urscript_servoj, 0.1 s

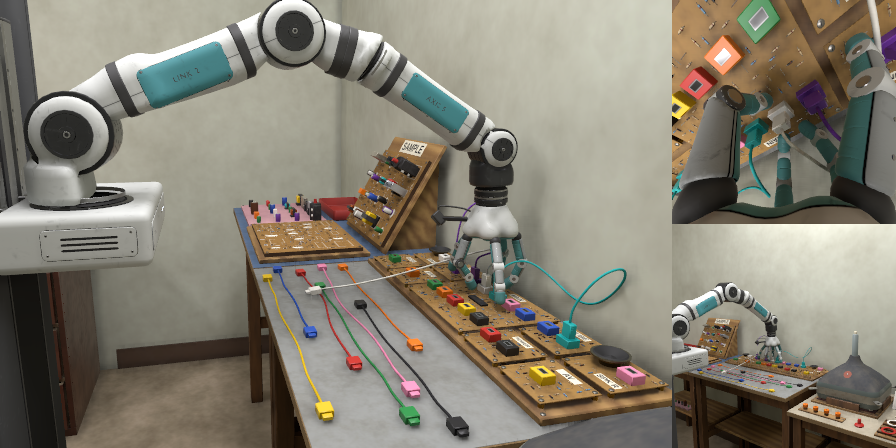R joints 1 59 63 0 55 1, 761 -6 44, 5 0 -100, 100 -2 5, 45, tips 0 -35 147, 95 -31 141, 17 22 147, -17 23 146, -95 -31 141. Torso joints 622. Base. Camera 237 -888 373, 24 95 -22, 97 -24 0
servoj([0.0100, 1.0294, 1.0996, 0.0026, 0.9576, 0.0105])
rq_move(183)
set_thumb([0.000, -0.035, 0.147])
set_index([0.095, -0.031, 0.141])
set_middle([0.017, 0.022, 0.147])
set_ring([-0.017, 0.023, 0.146])
set_little([-0.095, -0.031, 0.141])
set_torso([0.622])
set_base([0.000, 0.000, 0.0000])

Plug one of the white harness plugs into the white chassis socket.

servoj([0.0104, 1.0298, 1.0936, 0.0021, 0.9649, 0.0111])
rq_move(186)
set_thumb([0.000, -0.030, 0.147])
set_index([0.080, -0.026, 0.146])
set_middle([0.017, 0.023, 0.147])
set_little([-0.081, -0.026, 0.146])
